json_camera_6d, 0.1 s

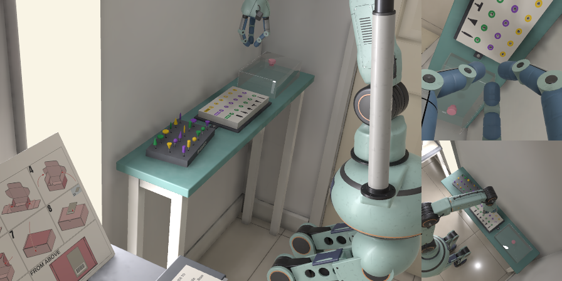R 134 -323 1900, -8 87 49, -88 -29 37, 15, tips 0 -16 146, 14 8 146, -13 8 146. Base. Camera 872, 9 -87 -49
{"arm": {"position": [0.134, -0.323, 1.900], "rotation": [-0.465, 0.403, -0.788, -0.882, -0.293, 0.370], "gripper": 0.015, "thumb": [0.000, -0.016, 0.146], "index": [0.014, 0.008, 0.146], "middle": [-0.013, 0.008, 0.146]}, "base": [0.000, 0.000, 0.000]}

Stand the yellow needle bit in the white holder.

{"arm": {"position": [0.111, -0.295, 1.868], "rotation": [-0.449, 0.403, -0.797, -0.889, -0.291, 0.353], "gripper": 0.003, "thumb": [0.000, -0.014, 0.145], "index": [0.010, 0.006, 0.144], "middle": [-0.009, 0.006, 0.144]}, "base": [0.000, 0.000, 0.000]}
